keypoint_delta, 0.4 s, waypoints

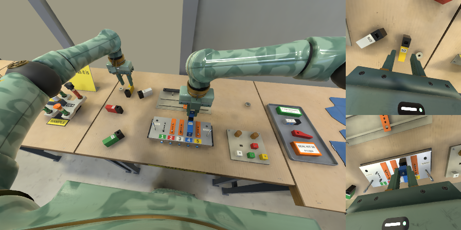R 79 382 280, 0 100 0, 99 0 -13, 19. L -256 421 515, 0 100 0, -99 0 12, 40. Base. Camera 496, 0 82 58, 100 0 0

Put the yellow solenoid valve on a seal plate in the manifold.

R500503500519501498482501503 L500509500501499501501499502 B500500500
